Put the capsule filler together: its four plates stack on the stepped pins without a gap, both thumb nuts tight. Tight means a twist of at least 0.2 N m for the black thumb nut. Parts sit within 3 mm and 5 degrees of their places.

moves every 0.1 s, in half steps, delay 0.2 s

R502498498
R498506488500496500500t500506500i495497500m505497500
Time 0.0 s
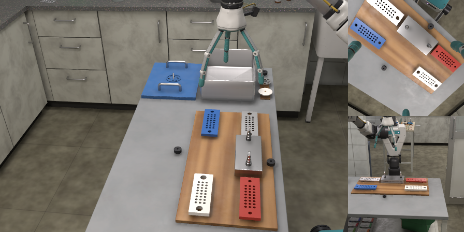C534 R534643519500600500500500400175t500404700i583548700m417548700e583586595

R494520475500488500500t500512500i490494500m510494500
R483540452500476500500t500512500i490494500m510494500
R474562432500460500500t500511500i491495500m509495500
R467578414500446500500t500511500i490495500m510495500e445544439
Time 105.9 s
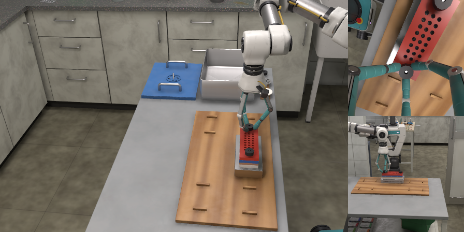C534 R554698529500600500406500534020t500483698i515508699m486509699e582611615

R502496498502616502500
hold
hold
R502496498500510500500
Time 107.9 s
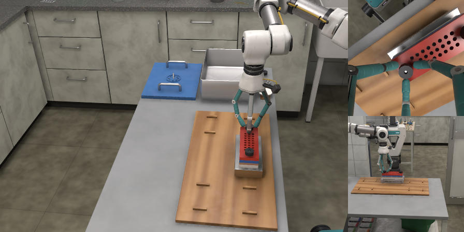C534 R554697529500600500409500458032t500478700i520511700m480511699e581614615

R502498498500334500500
R502498498502334500500e495522505
R502498498500336500500
R502498498500336500500e498518502
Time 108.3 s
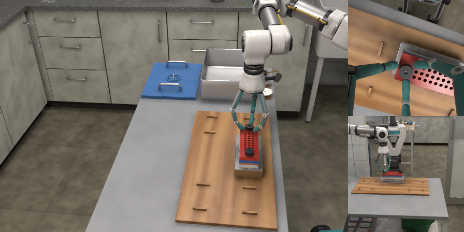C534 R554697529500600500476500403033t500477700i520511700m480511699e581617616

R504498497500336500500
R502498500500334500500e498520502
R502498498500334500500
R502498498500336500500e499518504
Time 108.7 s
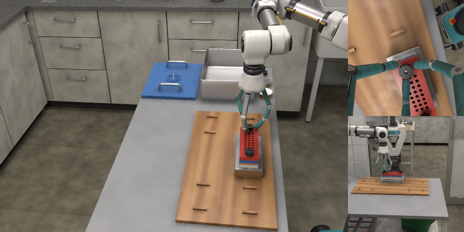C534 R554697529500600500561500421033t500477700i520511700m480511699e580620616

R504498497500336500500
R502498498500336500500e501516508
R502498498500334500500
R502498498500334500500
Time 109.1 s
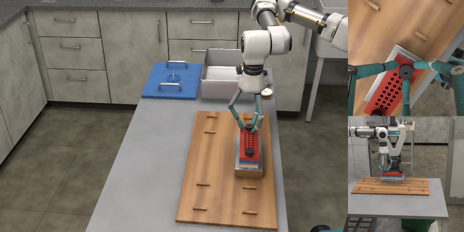C534 R554697529500600500599500487033t500477699i520511700m480511699e579623616

R502498498500344500500e501518508
R502498498500386500500
R502498498500434500500
hold
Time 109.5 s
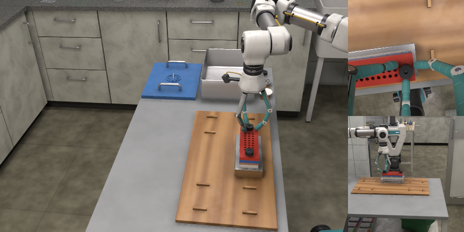C534 R554697529500600500566500575033t500477700i520511700m480511699e579626616

hold
hold
hold
Rt500503500i498499500m502499500
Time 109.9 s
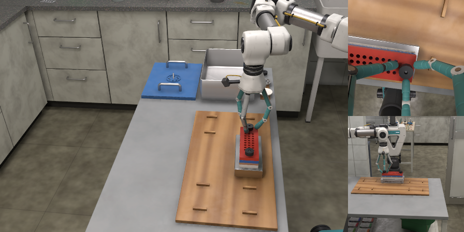C534 R554697529500600500550500587033t500477700i520511700m480511699e579627616

R504498499500508500500t500508500i493496500m507496500
R504498499500550500500t500512500i490494500m510494500
R504498499500598502500t500503500i498499500m502499500
R504498499500636502500t500505497i494497497m505497497e507488507
R504498499500654502500t500510495i487494494m511492494
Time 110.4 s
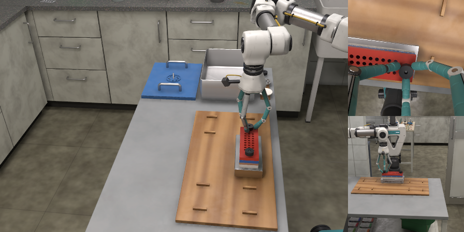C534 R554697529500600500555500583022t500482700i515508700m485509700e579627617

R504498497500660500500t500509496i488496495m510492495e507482505
R504496497500664500500t500509497i488497496
R502496498500664500500t500510497i486496496m511491496
R502496498500664500500t500512497i485495495m513490495e507482503
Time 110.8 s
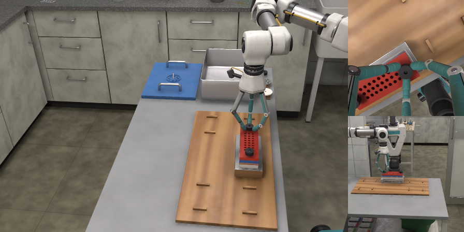C534 R554698529500600500598500521021t500483699i515507699m486509699e579624617

R502496498500664500500t500512496i484495494m514490494
R502496498500666500500
R502496498500666500500e507480503
R502496498500666500500m515489494
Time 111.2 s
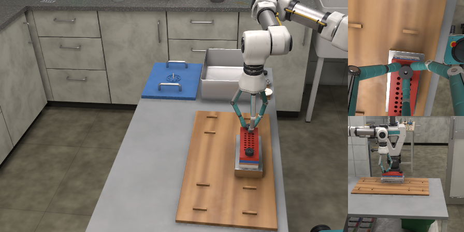C534 R554698529500600500578500437020t500483699i514507699m485509699e580622617

R502496498500664500500
R502496498500664500500e509480503
R502496498500664500500
R502496498502666500500
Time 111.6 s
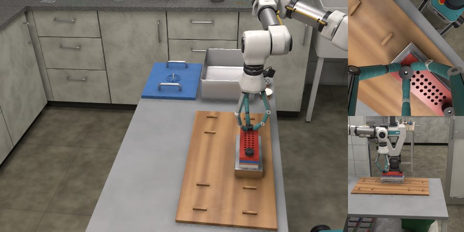C534 R554698529500600500499500400020t500484698i514508699m485509699e581619616

R502496498502666500500e506478499
R502496498500666500500
R502496498500666502500
R502496500500664502500e508480499
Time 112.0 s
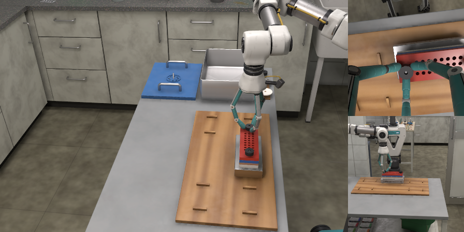C534 R554698529500600500422500438020t500484698i514508699m486509699e581615616

R502496500500664500500
R502496500500664500500i483495494m514488494e510474498
R502496500500666500500
R504496499500658500500
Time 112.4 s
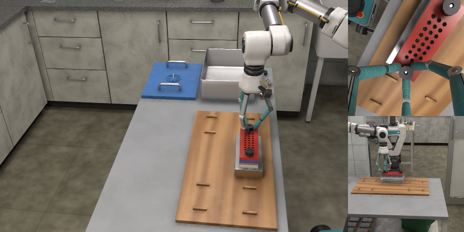C534 R554698529500600500403500523020t500484698i514508699m485509699e582612615

R504496499500616500500
hold
R504496499500528500500
hold
